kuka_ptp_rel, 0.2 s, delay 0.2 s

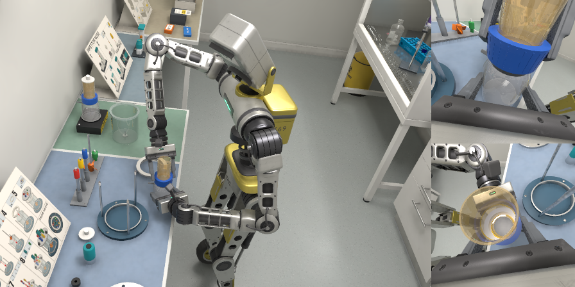R joints 110 14 -147 116 -125 -3 31, 331 13 918, -6 62 -78, 100 9 0, 70. L joints -12 15 -16 103 -102 59 -79, 330 19 836, 22 -90 -37, -97 -24 0, 79. Torso joints 478. Base. Camera 554 1146 2048, -27 -73 -63, -96 25 12

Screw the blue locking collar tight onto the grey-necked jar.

R: PTP_REL {A1 -4.59, A2 5.81, A3 6.00, A4 2.22, A5 -0.83, A6 8.62, A7 -0.45}
R: GRIP(62.5)
L: PTP_REL {A1 -0.03, A2 0.02, A3 0.01, A4 0.05, A5 0.00, A6 0.00, A7 0.01}
L: GRIP(70.8)
